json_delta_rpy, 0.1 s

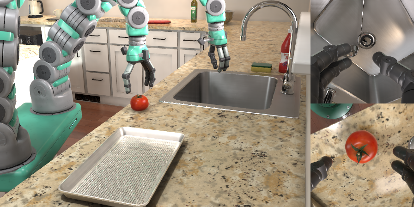R 426 78 1000, 0 0 -100, 61 79 0, 86, tips 0 -52 146, 12 51 147, -12 51 147. L 723 266 1023, 11 6 -99, -44 90 0, 29, tips 0 24 146, 12 -23 147, -12 -23 147. Camera 573 -1098 1360, -7 94 -34, 100 7 -2

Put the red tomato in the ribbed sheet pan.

{"right": {"position": {"x": 0.0, "y": 0.0, "z": -2.0}, "grip": 0.65, "thumb": {"thumb_x": 0.0, "thumb_y": 3.5, "thumb_z": 0.2}, "index": {"index_x": 0.0, "index_y": -2.3, "index_z": 0.0}, "middle": {"middle_x": 0.0, "middle_y": -2.3, "middle_z": 0.0}}}
